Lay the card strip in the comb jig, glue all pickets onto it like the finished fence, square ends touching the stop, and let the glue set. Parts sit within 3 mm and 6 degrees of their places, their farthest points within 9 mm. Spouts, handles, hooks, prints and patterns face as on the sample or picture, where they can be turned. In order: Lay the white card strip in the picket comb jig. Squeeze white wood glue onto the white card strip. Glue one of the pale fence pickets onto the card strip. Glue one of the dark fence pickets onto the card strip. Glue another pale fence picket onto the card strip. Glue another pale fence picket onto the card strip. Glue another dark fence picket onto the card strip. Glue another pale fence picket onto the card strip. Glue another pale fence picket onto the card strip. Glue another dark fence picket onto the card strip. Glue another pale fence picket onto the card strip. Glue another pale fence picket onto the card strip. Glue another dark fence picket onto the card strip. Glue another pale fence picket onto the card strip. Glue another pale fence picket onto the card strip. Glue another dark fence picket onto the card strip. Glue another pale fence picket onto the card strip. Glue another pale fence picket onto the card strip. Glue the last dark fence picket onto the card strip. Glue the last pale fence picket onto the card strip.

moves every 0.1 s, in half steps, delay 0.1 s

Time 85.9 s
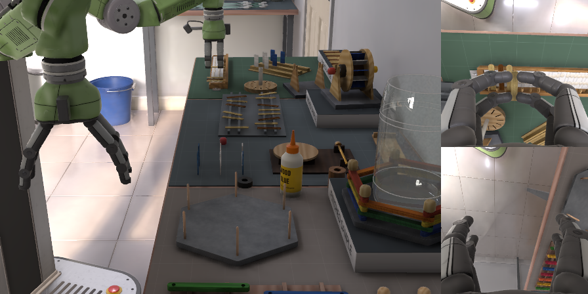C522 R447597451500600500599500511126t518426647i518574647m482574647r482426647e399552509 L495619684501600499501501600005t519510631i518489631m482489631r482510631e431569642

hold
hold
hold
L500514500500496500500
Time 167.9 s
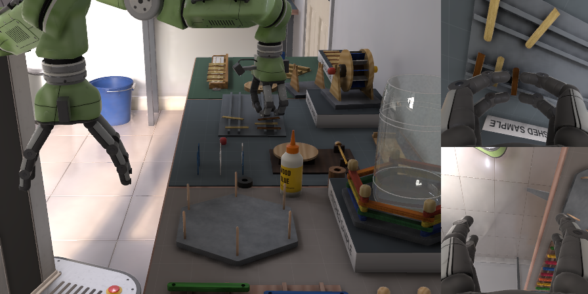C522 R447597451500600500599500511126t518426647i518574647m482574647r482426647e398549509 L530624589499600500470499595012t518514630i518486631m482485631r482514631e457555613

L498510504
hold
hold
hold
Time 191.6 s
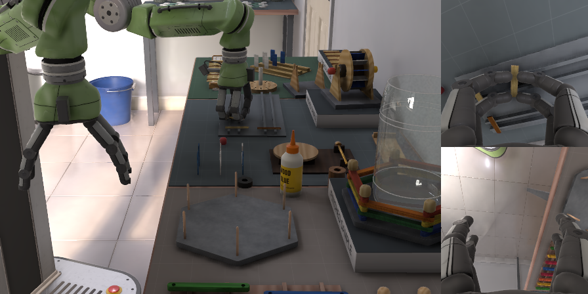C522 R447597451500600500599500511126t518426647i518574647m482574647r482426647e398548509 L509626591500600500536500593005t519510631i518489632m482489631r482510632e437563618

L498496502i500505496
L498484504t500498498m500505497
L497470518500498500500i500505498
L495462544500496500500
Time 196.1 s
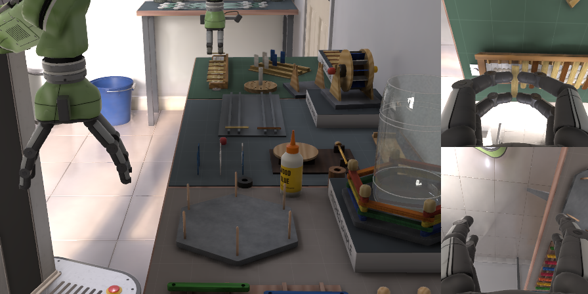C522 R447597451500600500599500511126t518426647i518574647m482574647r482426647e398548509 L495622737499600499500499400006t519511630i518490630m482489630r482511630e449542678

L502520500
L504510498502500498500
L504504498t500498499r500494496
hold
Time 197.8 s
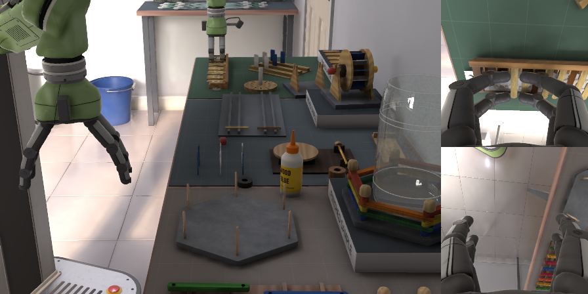C522 R447597451500600500599500511126t518426647i518574647m482574647r482426647e398548509 L497625736500600500500500400012t519515630i518487631m482486630r482514631e450543678

L504460476500502500500i500499500e492514474
L507452449500506500500t500499500m500499500e487526459
L511456423500516500500e486526443
L516464403498530500500
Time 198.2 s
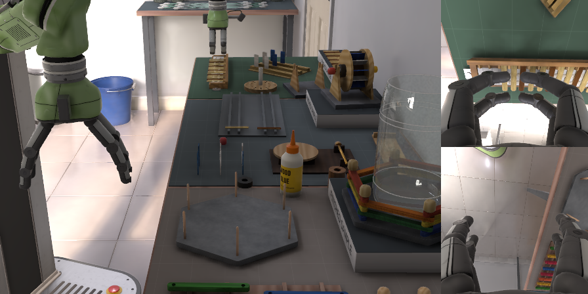C522 R447597451500600500599500511126t518426647i518574647m482574647r482426647e398548509 L499616728500600501495501400012t519514630i518486631m482486631r482515631e447547669

L519474393498546500500
L521482390498558502500
L521488390498568502500
L521490390498572500500
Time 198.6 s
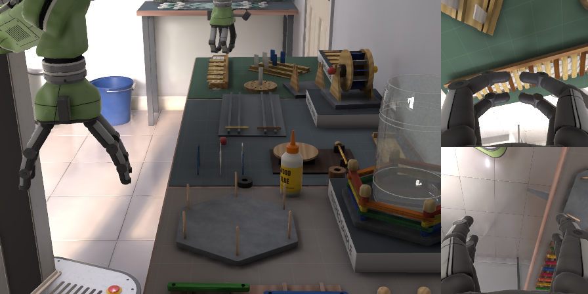C522 R447597451500600500599500511126t518426647i518574647m482574647r482426647e398548509 L503612705500600501458501409012t519514630i518486631m482485631r482515631e444550656

L519494389498576500500
L519494389498576500500
L521496388498576500500
L521498390498576500500
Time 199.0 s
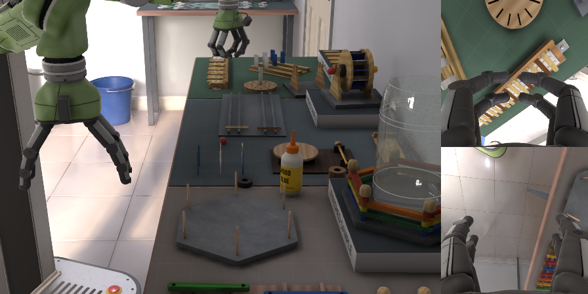C522 R447597451500600500599500511126t518426647i518574647m482574647r482426647e398548510 L508611683500600501418501443012t519514630i518486631m482485631r482515631e440553645

L521500388498576500500
L521500390498576500500
L521500390498576500500
L521500392498576500500
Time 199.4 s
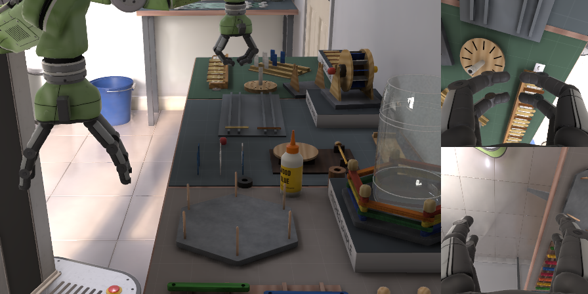C522 R447597451500600500599500511126t518426647i518574647m482574647r482426647e398548509 L512611660500600500400500495012t519514630i518486631m482485631r482515631e439555637

L521500390500576500500
L519500391500574500500
L519500391498574500500
L521500392498574500500
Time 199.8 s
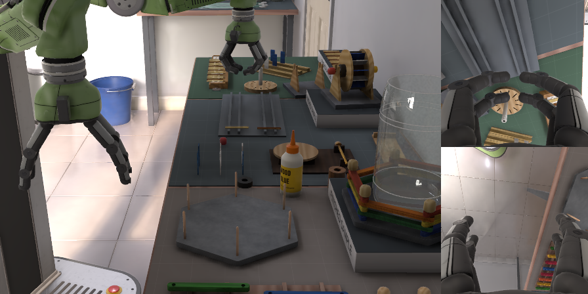C522 R447597451500600500599500511126t518426647i518574647m482574647r482426647e398548510 L517611637500600501412500547012t519514630i518486631m482485631r482515631e440556631

L523500392498574500500
L521500392498574500500
L519502393498574500500
L519504393498574500500
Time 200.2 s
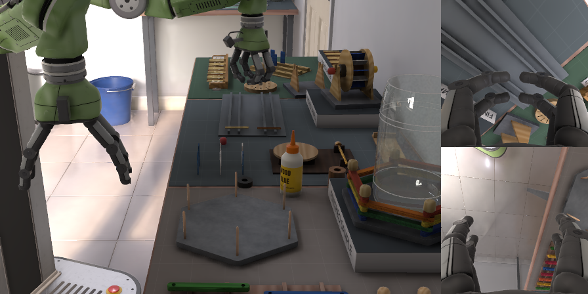C522 R447597451500600500599500511126t518426647i518574647m482574647r482426647e398548510 L522612614500600500449500586012t519514630i518486631m482485631r482515631e445556624

L521506392498572500500
L521510392498568500500
L521514394500556498500
L520520397500544498500
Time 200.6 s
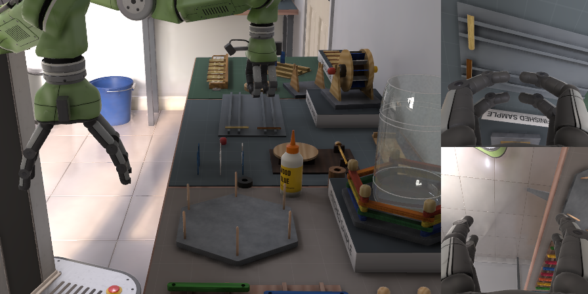C522 R447597451500600500599500511126t518426647i518574647m482574647r482426647e398548510 L527614592500600501494499600012t519514630i518486631m482485631r482515631e453555615

L518528403498528498500
L517538415498514500500
L511542443
L504538474498500498500
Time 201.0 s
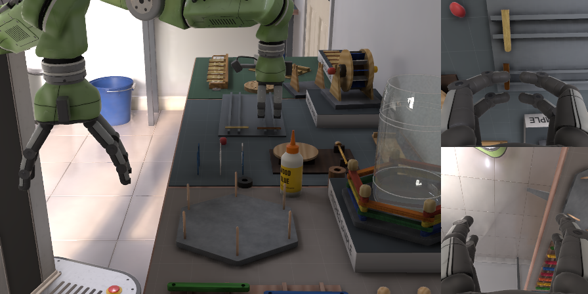C522 R447597451500600500599500511126t518426647i518574647m482574647r482426647e398548510 L530621574499600501508499600012t519514630i518486631m482485631r482515631e460554606

L502530494e502516496
L500520502
L498510504
hold
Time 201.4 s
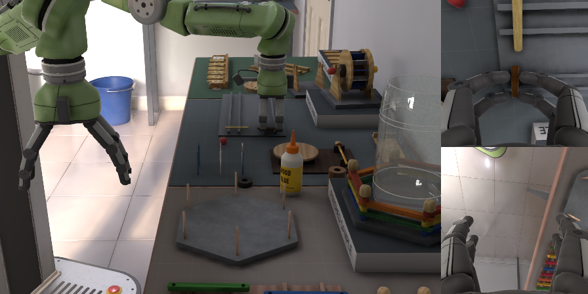C522 R447597451500600500599500511126t518426647i518574647m482574647r482426647e398548510 L530626573500600500508500600012t519514630i518486631m482485631r482515631e460556605

hold
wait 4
L498498504
hold
hold
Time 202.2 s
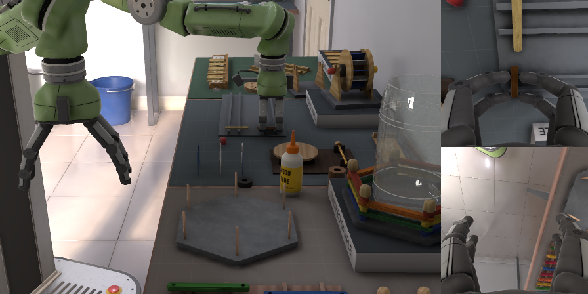C522 R447597451500600500599500511126t518426647i518574647m482574647r482426647e398548510 L530626573500600500508500600012t519514630i518486631m482485631r482515631e460556606

hold
Lt500495501i500505500m500505500r500495500
hold
Lt500496500i500505500m500505500r500495500
Lm500505500r500495500
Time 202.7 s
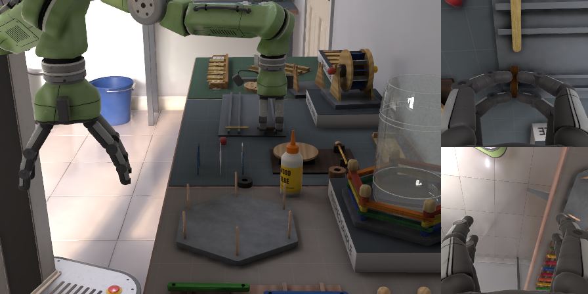C522 R447597451500600500599500511126t518426647i518574647m482574647r482426647e398548510 L530626573500600500508500600005t519510631i518489631m482489631r482511631e460556606

L498500502t500500499i500502499m500502499r500498499
Lt500497497i500506496m500505496r500495496
L498496502m500506496r500494496
L498482504
L493468516i500505497m500505497
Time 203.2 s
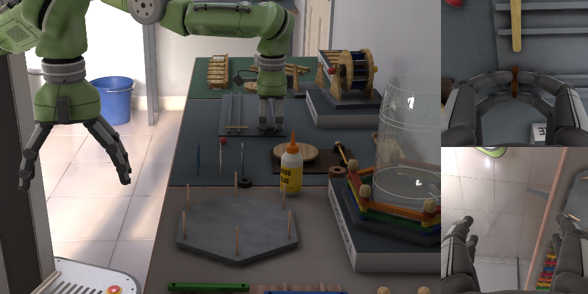C522 R447597451500600500599500511126t518426647i518574647m482574647r482426647e398548509 L530626573500600500508500600005t519511631i518489631m482489631r482511631e460556606

L482456539500498500500t500497498
L472458566500490500500
L464464590500478500500
L458476605500462502500
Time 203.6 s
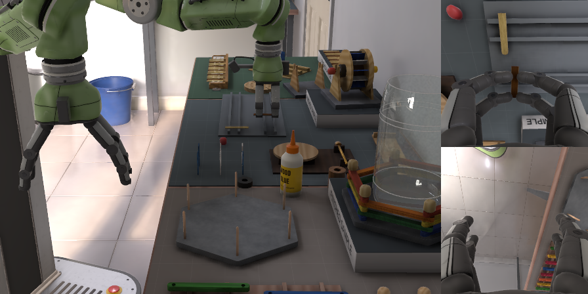C522 R447597451500600500599500511126t518426647i518574647m482574647r482426647e398548510 L527618583501600500503500600005t519511631i518489631m482489631r482511631e453557613

L457484607500448502500
L457492607500436502500
L455496609502430502500
L455498609502426502500e450506537
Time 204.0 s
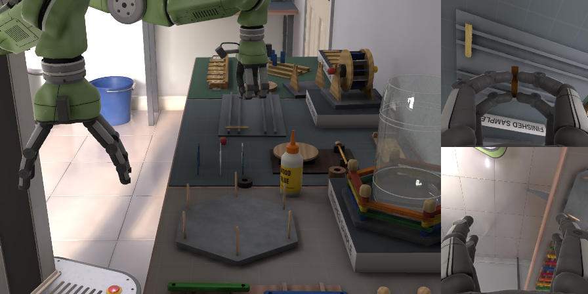C522 R447597451500600500599500511126t518426647i518574647m482574647r482426647e398548509 L518615604500600499465501594005t519511631i518489631m482489631r482511631e441558622

L457498609500426500500e454506533
L459500609500424500500e458504529
L463500611502424502500
L465500610502426502500
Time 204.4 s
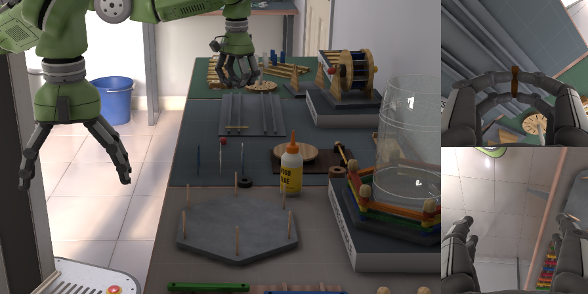C522 R447597451500600500599500511126t518426647i518574647m482574647r482426647e398548509 L509615627501600499422501563005t519511631i518489631m482489631r482511631e431559629

L467498610502426500500
L469498610500426500500
L471500612500426502500
L475500612502426502500
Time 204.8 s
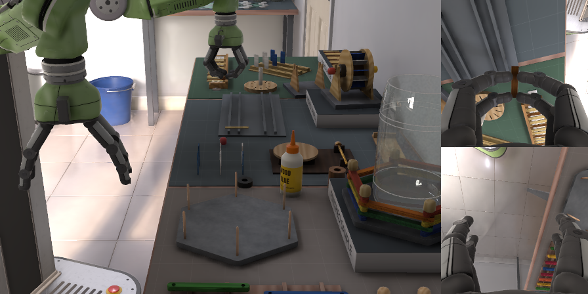C522 R447597451500600500599500511126t518426647i518574647m482574647r482426647e398548509 L503614649501600499401501514005t519511631i518489631m482489631r482511631e428558633

L479498614502426500500
L481498613502426500500
L483498613502426500500
L485498613502426500500
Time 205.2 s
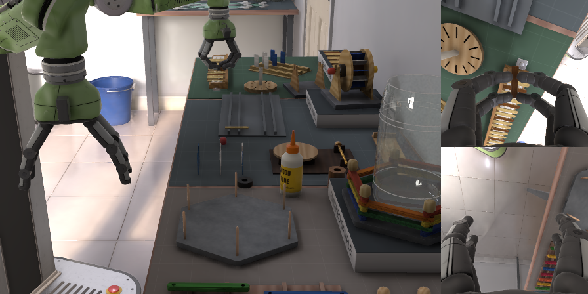C522 R447597451500600500599500511126t518426647i518574647m482574647r482426647e398548509 L499614673500600499408500461005t519511631i518489631m482489631r482511631e431555639

L489498613502426500500
L491498615502426500500
L493500615502426500500
L495498615502428500500t500498499m500506496r500494496e536484566
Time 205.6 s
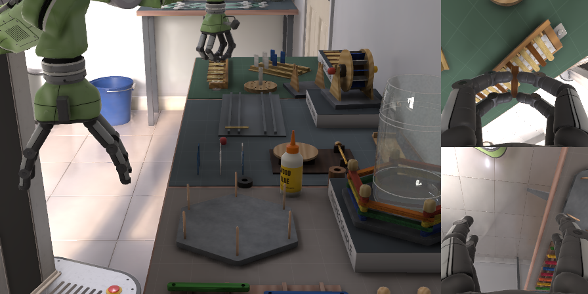C522 R447597451500600500599500511126t518426647i518574647m482574647r482426647e398548509 L496614696500600499440499420005t519511631i518489631m482489631r482511631e437552650

Re502500500 L497498614502430500500e536484570
L497500614502438500500
L497502614502450500500
L497506608502464500500
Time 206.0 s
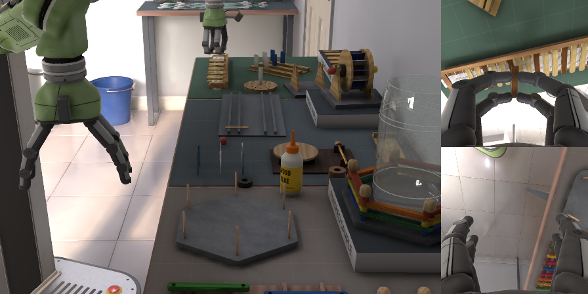C522 R447597451500600500599500511126t518426647i518574647m482574647r482426647e398548509 L496615720500600499484499401005t519511631i518490631m482490631r482511631e445547666

L496510600502478500500
L497514578504490500500
L499516550
L499512524
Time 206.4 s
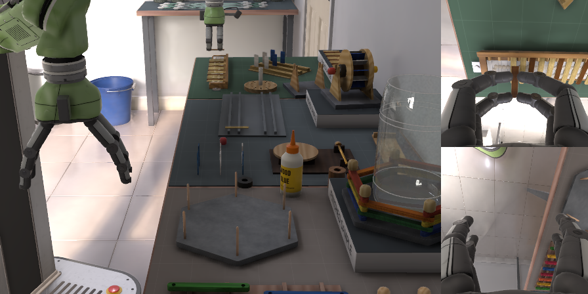C522 R447597451500600500599500511126t518426647i518574647m482574647r482426647e398548509 L495618739499600499499499400005t519511631i518490631m482490630r482511631e449543679

L500504508502502498500
hold
hold
hold
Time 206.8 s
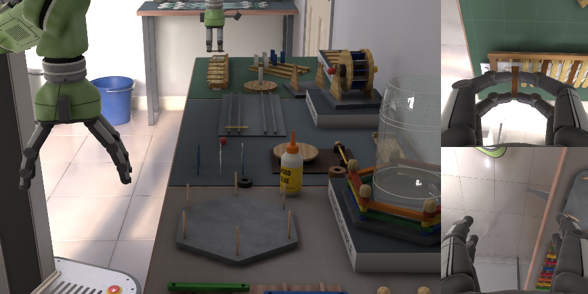C522 R447597451500600500599500511126t518426647i518574647m482574647r482426647e398548509 L495619741500600500499500400005t519511631i518490631m482490630r482511631e450543680

L498498498500500500500
L498500498e502490502
L500514498
L502526500
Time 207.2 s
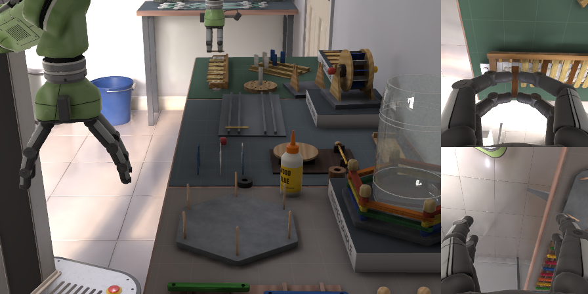C522 R447596451500600500599500511126t518426647i518574647m482574647r482426647e398547509 L495620741500600500499500400005t519511631i518490631m482490630r482511631e450542681

L500530500
L502520502
L504512500
L506504498
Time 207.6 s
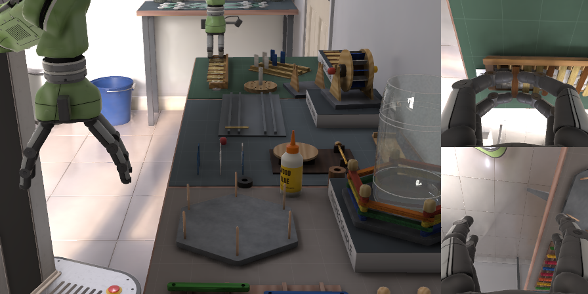C522 R447597451500600500599500511126t518426647i518574647m482574647r482426647e398547509 L496625741500600500499500400005t519512631i518490630m482490630r482511631e451543682

Li500503499r500492495
hold
hold
Lt500499500i500502500m500503499r500496498
Lt500500501i500501500m500501500r500500501
